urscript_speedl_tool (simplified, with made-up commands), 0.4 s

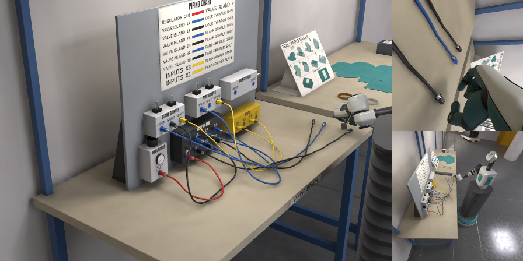R 656 917 2162, 49 73 48, -69 -2 73, 12, tips 17 28 107, 17 66 108, 7 43 74, -10 40 66, -21 39 60. Base. Camera 963, 0 40 92, 100 1 0

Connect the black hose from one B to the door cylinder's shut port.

speedl(in_tool([0.002, -0.004, 0.008, 0.00, -0.02, -0.05]), a=5)
rq_move(223)
set_thumb([0.000, 0.000, 0.000])
set_index([0.000, 0.000, 0.000])
set_middle([0.000, 0.000, 0.000])
set_ring([0.000, 0.000, 0.000])
set_little([0.000, 0.000, 0.000])
set_base([0.000, 0.000, 0.000])
